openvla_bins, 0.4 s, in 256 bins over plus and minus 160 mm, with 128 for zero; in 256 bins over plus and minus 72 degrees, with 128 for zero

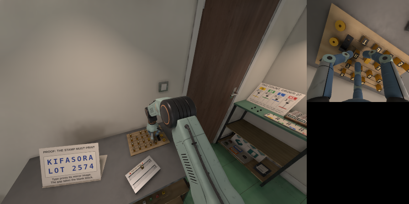R 0 275 831, 6 84 53, -92 25 -29, 28, tips 0 -22 146, 19 11 146, -19 11 146. Base. Camera 726, 0 -85 -52

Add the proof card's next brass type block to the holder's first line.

130 126 134 128 129 128 50 128 128 128 128 128 128 128 128 128 128 128 128
